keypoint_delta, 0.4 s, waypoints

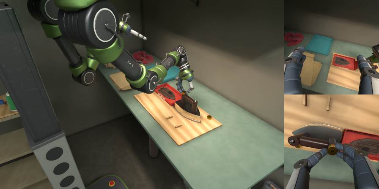R 233 604 941, 0 100 0, -69 0 72, 18, tips 0 -18 145, 12 17 146, -12 17 147. L -44 312 1140, 65 58 50, 61 -1 -79, 126, tips 0 75 145, 12 -74 147, -12 -74 147. Base. Camera 1646, -2 55 84, 100 4 0

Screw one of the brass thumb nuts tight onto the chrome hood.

R500499501514500511485500487t500498499i500503499m500503500 L500500500 B500500500
